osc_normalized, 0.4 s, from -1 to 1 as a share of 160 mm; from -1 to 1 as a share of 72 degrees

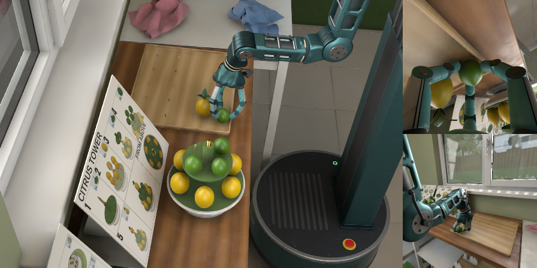R 417 82 35, 12 45 -88, -28 87 40, 39, tips 0 -27 153, 24 14 152, -25 14 153. Base. Camera 504 1354 1320, -1 -68 -74, -100 -2 4

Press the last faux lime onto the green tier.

[0.000, 0.000, 0.067, 0.000, 0.000, 0.000, 0.70, 0.000, 0.047, -0.026, -0.052, -0.026, -0.028, 0.052, -0.026, -0.029, 0.000, 0.000, 0.000]
